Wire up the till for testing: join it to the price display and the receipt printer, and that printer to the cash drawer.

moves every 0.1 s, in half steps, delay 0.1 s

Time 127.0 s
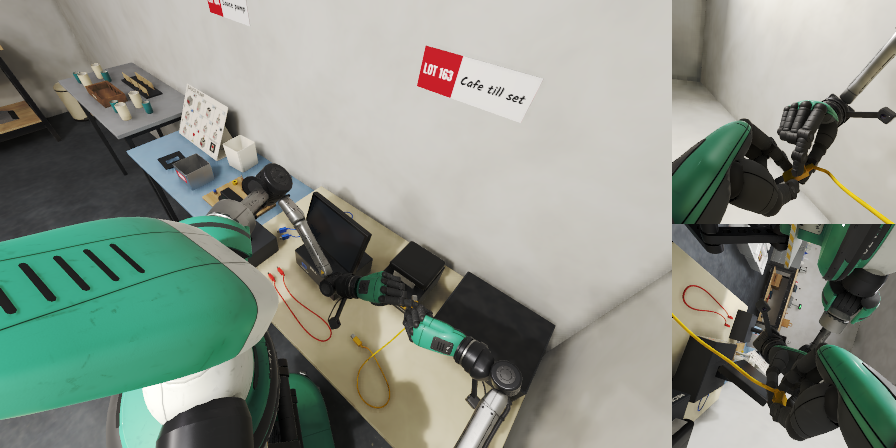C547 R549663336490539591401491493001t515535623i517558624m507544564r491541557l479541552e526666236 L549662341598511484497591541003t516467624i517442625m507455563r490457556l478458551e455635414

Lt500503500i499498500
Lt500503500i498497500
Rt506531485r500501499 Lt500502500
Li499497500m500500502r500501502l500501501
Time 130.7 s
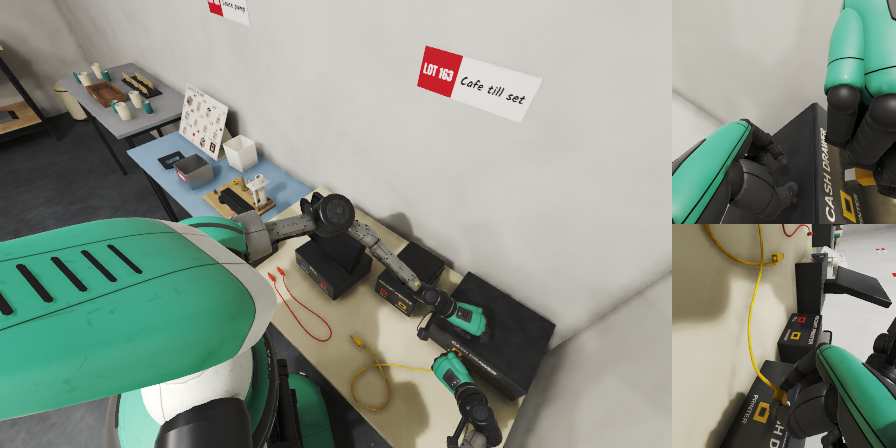C547 R584717324548569554425500566001t517536623i516560625m507545562r490543556l478542551e520673228 L604709340544590499420540543009t514468623i515432625m507457574r490460566l479461559e499631381

Lt504516503
Lt504517502
Lt505518502
L497518499t505519502
Lt505520502
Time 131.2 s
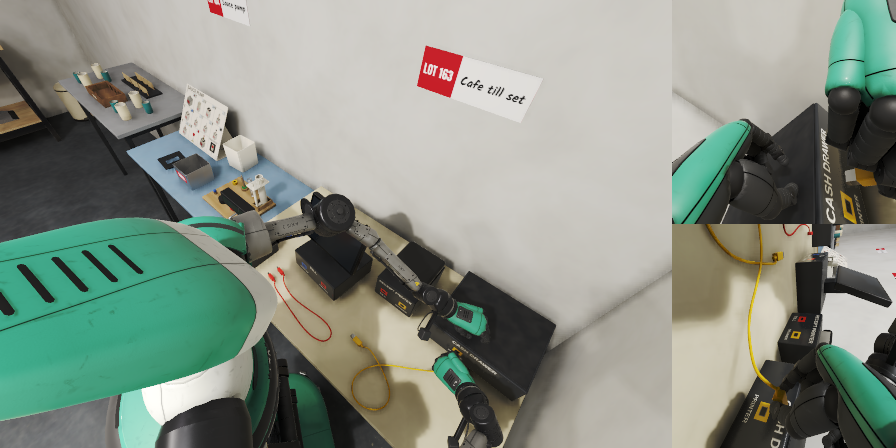C547 R584717324548569554425500566001t517536623i516560625m507545562r490543556l478542551e520673228 L604709340545589499420541543011t514470624i515432625m507457574r490460566l479461559e499631381

Lt505520502
Lt506521502
R501502502 Lt506521502
R502508503498498501500 Lt506521502
R507516507496496501500 Lt507521502
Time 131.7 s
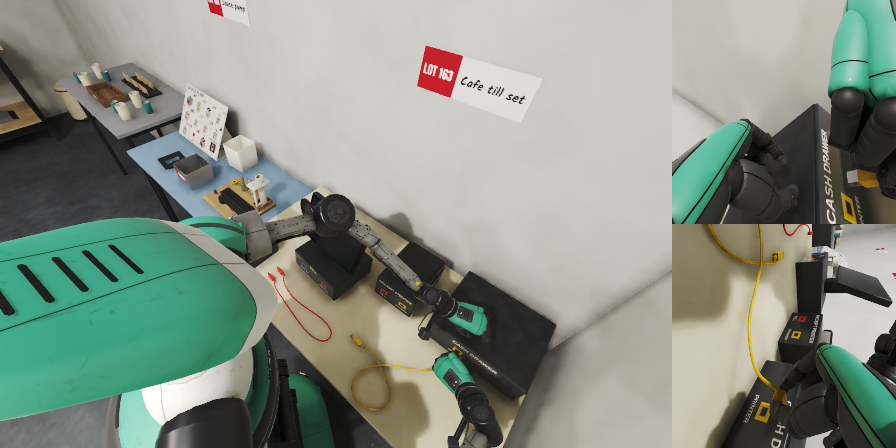C547 R584717324548569554425500566001t517536623i516560625m507545562r490543556l478542551e520673228 L604708340545589499420541543013t514472624i515432625m507457574r490460566l479461559e499631381

R512526511496492501500 Lt507521502
R515534514494488499500 Lt507522502
R513534515494490499500
R511528512496492501500
